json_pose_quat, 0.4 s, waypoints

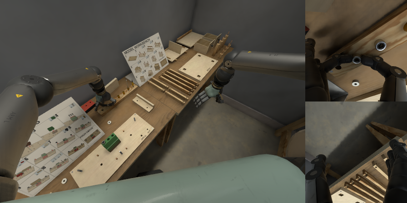R 519 -432 121, 0 0 -100, 0 100 0, 126, tips 0 -75 145, 23 74 147, 0 74 147, -23 74 147. L 655 232 30, 0 1 -100, 0 -100 -1, 13, tips 0 18 128, 23 -86 142, 0 -13 130, -23 -86 141. Base. Head -9 53. Camera 129 -13 734, 59 -9 -80, -16 -99 0
{"right": {"position": [0.519, -0.432, 0.121], "rotation": [0.000, -0.001, 1.000, 0.000], "gripper": 0.126, "thumb": [0.000, -0.075, 0.145], "index": [0.023, 0.074, 0.147], "middle": [0.000, 0.074, 0.147], "ring": [-0.023, 0.074, 0.147]}, "left": {"position": [0.655, 0.232, 0.030], "rotation": [0.003, -1.000, -0.002, 0.001], "gripper": 0.013, "thumb": [0.000, 0.018, 0.128], "index": [0.023, -0.086, 0.142], "middle": [0.000, -0.013, 0.130], "ring": [-0.023, -0.086, 0.141]}, "base": [0.000, 0.000, 0.000], "head": [-0.157, 0.931]}

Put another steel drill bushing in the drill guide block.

{"right": {"position": [0.519, -0.433, 0.121], "rotation": [0.001, -0.001, 1.000, 0.000]}, "left": {"position": [0.655, 0.232, 0.040], "gripper": 0.000, "thumb": [0.000, 0.015, 0.127], "index": [0.023, -0.082, 0.144], "middle": [0.000, -0.008, 0.128], "ring": [-0.023, -0.084, 0.143]}}
